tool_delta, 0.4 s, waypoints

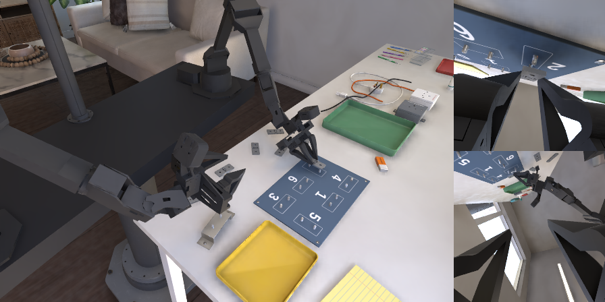R 14 408 453, 71 13 69, -68 -8 73, 52. L 264 574 663, 58 58 -57, 69 2 73, 24. Camera 613, 0 63 77, 100 -1 0

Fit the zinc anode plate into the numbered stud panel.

R500500500500500500500 L502500503500500500490
